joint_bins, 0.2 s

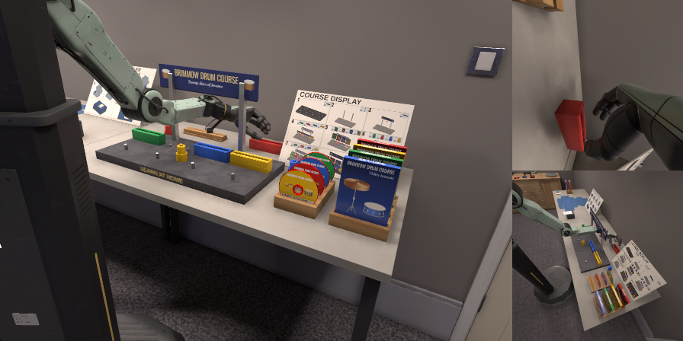R joints 26 34 50 -71 -48 20, 652 -496 67, -33 -79 -52, 86 -47 18, 54, tips 19 19 149, 31 92 150, 8 93 149, -14 48 79. Torso joints 640. Base. Camera -652 -425 485, 91 -4 -41, -2 -100 4

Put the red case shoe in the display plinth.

128 131 116 120 131 140 111 128 131 128 128 126 128 128 126 128 128 128 128 128 128 128 128
